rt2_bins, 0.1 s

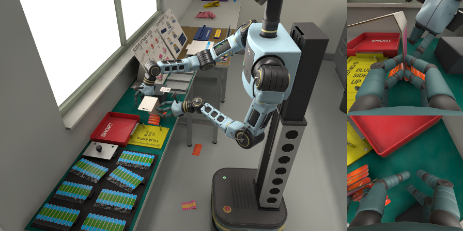R 631 -93 846, 31 18 -94, 72 -68 11, 12, tips 18 2 126, 19 30 131, -19 11 131, -19 -81 123. L 529 -32 861, 95 -15 -29, -16 -99 0, 0, tips 18 4 130, 19 -7 131, -19 -7 130, -19 4 130. Base. Camera 335 1083 1675, 9 -79 -60, -100 -8 -3

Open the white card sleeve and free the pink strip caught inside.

0 128 128 128 128 128 128 229 128 128 128 128 128 128 128 128 128 128 128 128 128 128 128 128 128 128 255 128 128 128 128 128 128 128 128 128 128 128 128 128 128 128
